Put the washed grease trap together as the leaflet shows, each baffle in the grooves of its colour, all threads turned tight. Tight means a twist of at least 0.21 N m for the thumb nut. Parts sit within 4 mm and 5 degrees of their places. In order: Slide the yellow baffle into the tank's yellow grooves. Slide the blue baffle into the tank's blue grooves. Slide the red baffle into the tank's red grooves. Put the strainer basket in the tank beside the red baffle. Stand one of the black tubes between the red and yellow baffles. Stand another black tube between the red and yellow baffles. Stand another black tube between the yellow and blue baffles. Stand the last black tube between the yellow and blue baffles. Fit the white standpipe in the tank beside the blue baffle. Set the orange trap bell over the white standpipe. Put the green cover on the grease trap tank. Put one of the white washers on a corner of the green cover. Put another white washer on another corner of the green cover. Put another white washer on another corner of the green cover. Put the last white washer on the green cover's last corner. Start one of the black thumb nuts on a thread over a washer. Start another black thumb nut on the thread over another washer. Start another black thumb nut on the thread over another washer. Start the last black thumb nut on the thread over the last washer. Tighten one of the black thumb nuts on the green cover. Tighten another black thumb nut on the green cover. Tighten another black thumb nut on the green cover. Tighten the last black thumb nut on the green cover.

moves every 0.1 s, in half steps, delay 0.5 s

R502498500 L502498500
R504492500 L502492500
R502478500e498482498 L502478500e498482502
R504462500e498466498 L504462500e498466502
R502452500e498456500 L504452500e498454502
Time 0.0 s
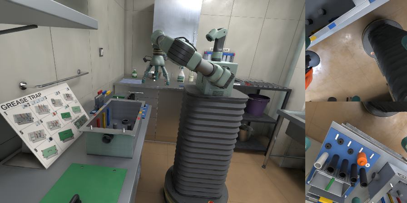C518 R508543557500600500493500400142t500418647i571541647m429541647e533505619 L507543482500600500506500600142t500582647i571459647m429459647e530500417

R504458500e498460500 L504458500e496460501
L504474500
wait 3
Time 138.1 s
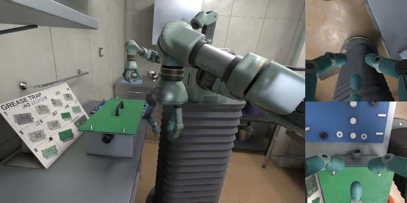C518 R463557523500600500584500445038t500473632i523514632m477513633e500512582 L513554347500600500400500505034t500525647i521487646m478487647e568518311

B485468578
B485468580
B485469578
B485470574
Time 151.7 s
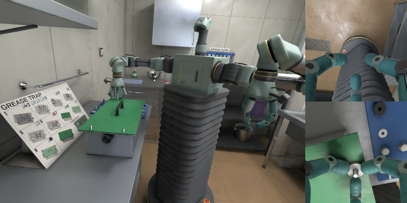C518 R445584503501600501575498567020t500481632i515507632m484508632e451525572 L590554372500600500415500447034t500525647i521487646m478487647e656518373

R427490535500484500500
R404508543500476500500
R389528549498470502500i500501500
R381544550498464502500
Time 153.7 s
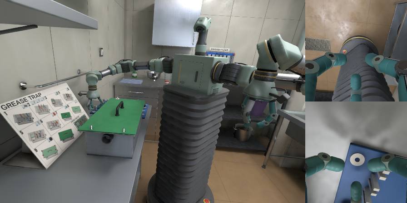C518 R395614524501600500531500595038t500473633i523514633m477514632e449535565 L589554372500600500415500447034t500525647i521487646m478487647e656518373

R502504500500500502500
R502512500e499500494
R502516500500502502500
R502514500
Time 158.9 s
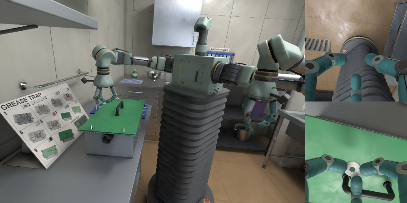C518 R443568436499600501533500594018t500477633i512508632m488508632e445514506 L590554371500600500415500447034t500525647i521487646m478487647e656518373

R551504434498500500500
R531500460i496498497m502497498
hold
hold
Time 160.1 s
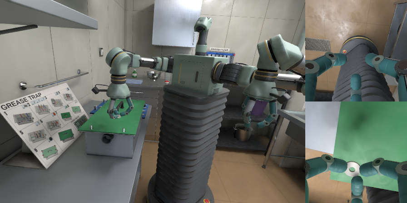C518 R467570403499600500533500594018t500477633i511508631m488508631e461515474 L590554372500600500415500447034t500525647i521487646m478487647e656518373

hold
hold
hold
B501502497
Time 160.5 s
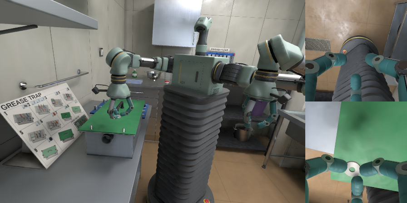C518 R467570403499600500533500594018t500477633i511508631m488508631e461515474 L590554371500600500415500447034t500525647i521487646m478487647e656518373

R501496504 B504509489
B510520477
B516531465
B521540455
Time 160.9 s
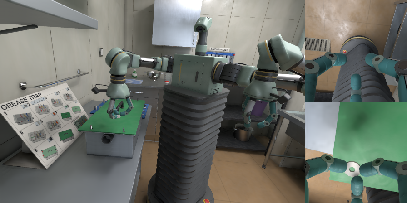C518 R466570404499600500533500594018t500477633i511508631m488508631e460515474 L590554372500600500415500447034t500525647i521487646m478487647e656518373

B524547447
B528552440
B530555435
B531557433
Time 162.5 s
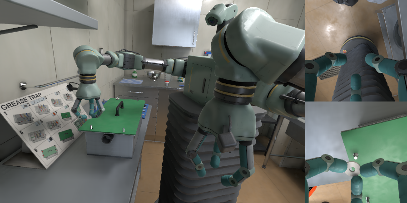C518 R438571398500600500573500568018t500477633i511508631m488508632e466515465 L532554311500600501400500493034t500525647i521487646m478487647e592518283

R501506492
R503510492
R505512495500502500500t500504497i498497499
R505512495
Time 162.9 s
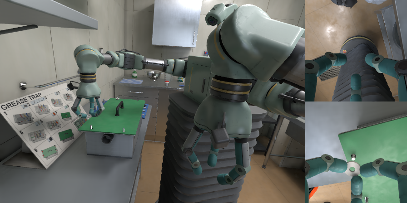C518 R438570399499600500574501567018t500477633i511508631m488508632e466515464 L532553312500600500400500494034t500525647i521487646m478487647e590518281

R504508497
hold
hold
hold
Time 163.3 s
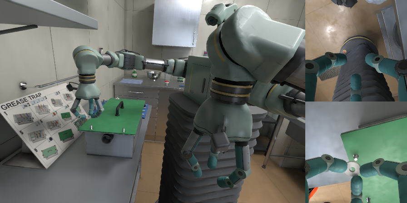C518 R438571397500600500574500567018t500477633i511508631m488508632e466516463 L531554311500600500400500494034t500525647i521487646m478487647e591518281

hold
R504498502
R503498504
R507502509498500502500
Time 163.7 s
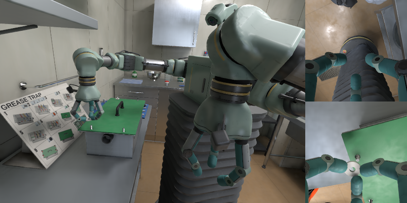C518 R438573397500600500574500567018t500477632i511508632m488508632e466517461 L531554312500600500400500494034t500525647i521487646m478487647e591518281

R510508515498500504500
R512522518
R510534515
R507542511500500502500 L501496504
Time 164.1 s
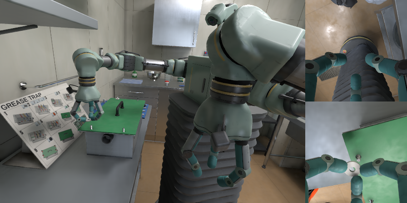C518 R439573396500600500574500567018t500477632i511508632m488508632e466517461 L531554311500600500400500494034t500525647i521487646m478487647e591518281

R505542507
R503540504
R502532502
R502522502
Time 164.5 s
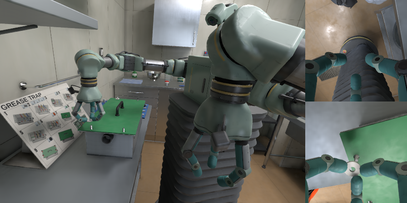C518 R439574397498600500574501567018t500477632i511508632m488508632e466518464 L531554311500600500400500494034t500525647i521487646m478487647e591518281

hold
hold
Rt500503499m503497498
hold
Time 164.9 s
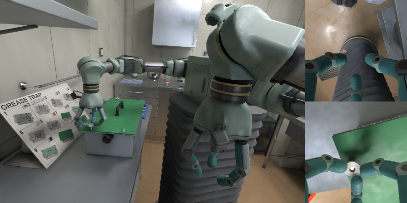C518 R440581398498600500574502567018t500477632i511508632m488508632e466522465 L531554312500600500400500494034t500525647i521487646m478487647e590518281

hold
Rt500502499i499498499m502499499
R502494502t500500499i500501500m500501500
R501482504t500499500i501501500m498501500
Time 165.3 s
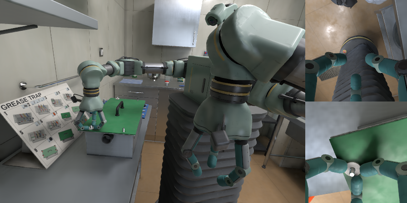C518 R440584398498600500574502567018t500477632i511508632m488508632e466524465 L531554312500600500400500494034t500525647i521487646m478487647e590518281

R503466504t500497500i503502500m497502500
R504456513t500494500i509505500m492504500
R505450525500496500500i510505501m491505501
R506448553500492500500t500499500i509504501m492504501
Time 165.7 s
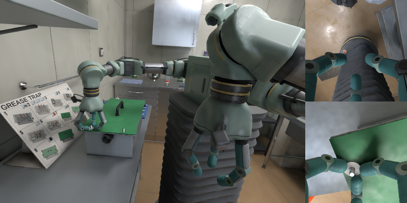C518 R440584398498600500574502567018t500477633i511508632m488508632e466524465 L531554312500600500400500494034t500525647i521487646m478487647e590518281

R508444582500488500500
R510446612500484500500
R512450634500482500500i501500500m499500500
R510458646500478498500e510476632
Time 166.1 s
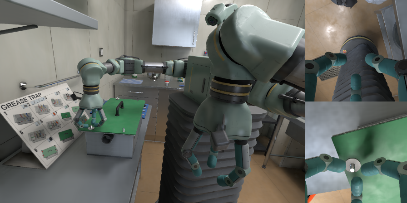C518 R440580399497600500574502567025t500474633i514510632m485510632e466522466 L531554311500600500400500494034t500525647i521487646m478487647e590518281

R511466653500474498500e518484635
R511476655500472498500
R511484657502470498500
R509490656502468498500
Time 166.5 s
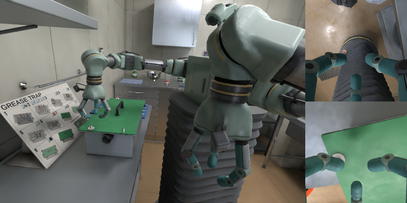C518 R441573408497600500571502570038t500473633i523514633m477514633e465516476 L531554311500600500400500494034t500525647i521487646m478487647e590518281

R509496656502466498500
R507500656500466498500
R507502656500466498500
R509506656500466498500
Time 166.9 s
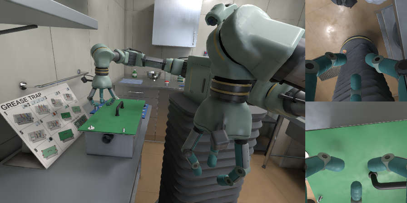C518 R442567430498600499562502579038t500473633i523514633m477514633e467513497 L531554312500600500400500494034t500525647i521487646m478487647e590518281

R509508656502466498500
R507508656502468498500
R507510656502468498500
R507512656500470498500
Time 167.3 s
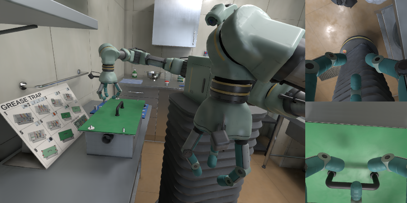C518 R443566454498600499547501588038t500473633i523514633m477514633e475512518 L531554312500600500400500494034t500525647i521487646m478487647e591518281

R507514656500472498500
R507514654500474500500
R506514648502478500500
R506520628502482500500
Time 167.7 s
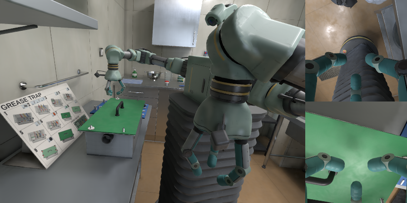C518 R444568477499600500531501595038t500473633i523514633m477514633e486512535 L531554312500600500400500494034t500525647i521487646m478487647e591518281

R505526605502486500500
R505542577500490500500
R503560557
R503588539
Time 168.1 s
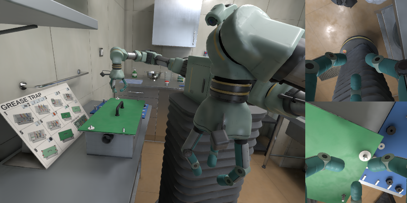C518 R445570501500600499516501599038t500473633i523514633m477514633e498513548 L531554312500600500400500494034t500525647i521487646m478487647e590518281

R503614527
R504634517
R503644508
R503644504
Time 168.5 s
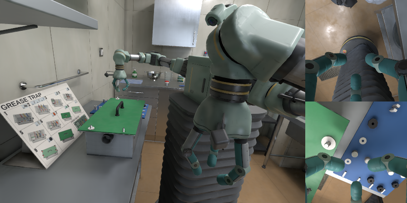C518 R446574519500600500508500600038t500473633i523514633m477514633e506516554 L531553312500600500400500494034t500525647i521487646m478487647e590518281

R504636499
R502614496
R502584498
R502550500
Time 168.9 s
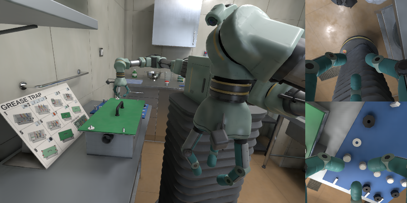C518 R446589524501600500506500600038t500473633i523514633m477514633e508521556 L531554312500600500400500494034t500525647i521487646m478487647e590518281

hold
hold
hold
hold
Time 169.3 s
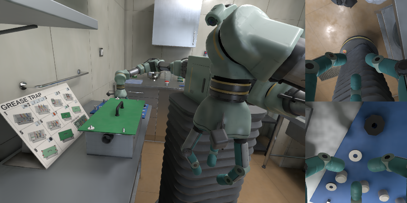C518 R446611524501600500506500600038t500473632i523514633m477514633e505528554 L531553312500600500400500494034t500525647i521487646m478487647e590518281

hold
hold
R502498498
hold
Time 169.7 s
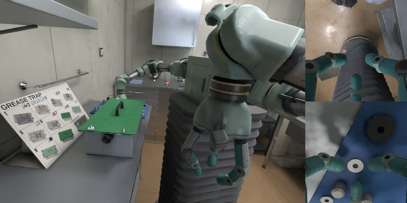C518 R446617524500600500507500600038t500473632i523514633m477514633e504530553 L531553312500600500400500494034t500525647i521487646m478487647e590518281

hold
hold
R502504498
R500512498500498500500
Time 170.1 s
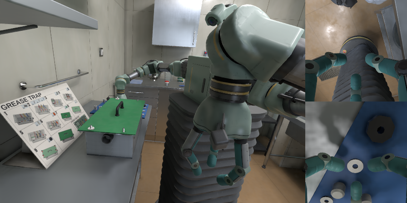C518 R446617524500600500507500600038t500473632i523514633m477514633e504530553 L531554312500600500400500494034t500525647i521487646m478487647e590518281

R500514498
R502514500
R502508500
hold
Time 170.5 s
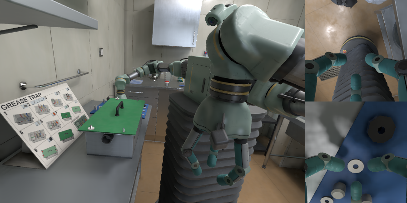C518 R446617524500600500507500600038t500473632i523514633m477514633e504530553 L531554312500600500400500494034t500525647i521487646m478487647e590518281

hold
hold
R502500498t500505500i496497500m504497500
hold
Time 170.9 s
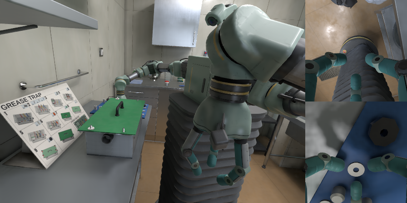C518 R446619524500600500506500600038t500473632i523514633m477514633e503531552 L531554312500600500400500494034t500525647i521487646m478487647e590518281

Ri496497500m504497500
R502500500t500503500i496498500m504498500
Rt500503500i496498500m504498500
Rt500503500i496498500m504498500
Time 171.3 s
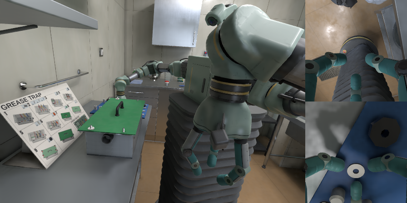C518 R446620524500600500506500600038t500473632i523514633m477514633e503532552 L531554312500600500400500494034t500525647i521487646m478487647e590518281

Rt500503500i496498500m504498500
Rt500504500i496498500m504498500
Rt500499500i499500500m501500500
Rt500501499i497498498m503498498
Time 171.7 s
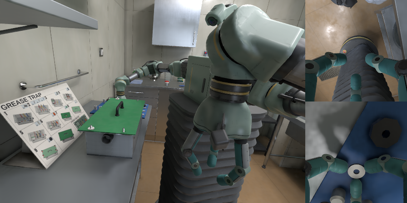C518 R446620524500600500506500600027t500478632i519511632m481511632e503532552 L531554312500600500400500494034t500525647i521487646m478487647e590518281

R502496502t500502498i496497497m504497497
R502490500m504498497
R502482500
R502474500m503498498
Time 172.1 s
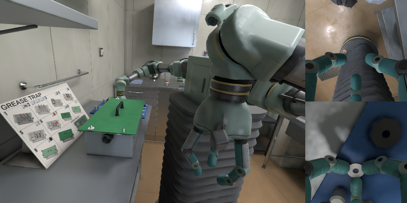C518 R446620524500600500506500600020t500481633i515509633m485509633e503532552 L531554312500600500400500494034t500525647i521487646m478487647e590518281

R502456500
R502436500
R504404500e511462511
R508378499
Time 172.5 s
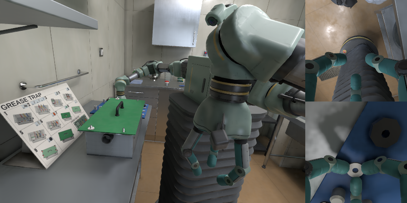C518 R446620524500600500506500600020t500481632i515509632m486508632e503532552 L531554312500600500400500494034t500525647i521487646m478487647e590518281

R512358498
R519350494
R528348489
R537348480500500500500
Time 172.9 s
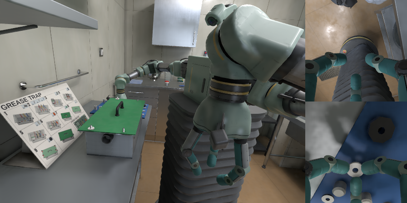C518 R446615524500600500506500600020t500481633i515508632m486508632e505530553 L531554312500600500400500494034t500525647i521487646m478487647e590518281

R547364476
R557382467
R564408456
R570430442
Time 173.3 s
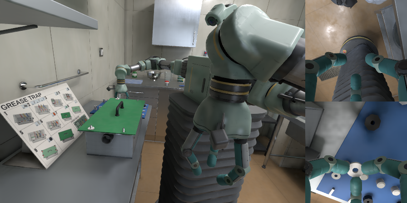C518 R447596524500600500506500600019t500481633i515509632m485508632e508523556 L531553312500600500400500494034t500525647i521487646m478487647e590518281

R572452420
R573468400
R567482379
R559492364e433476455
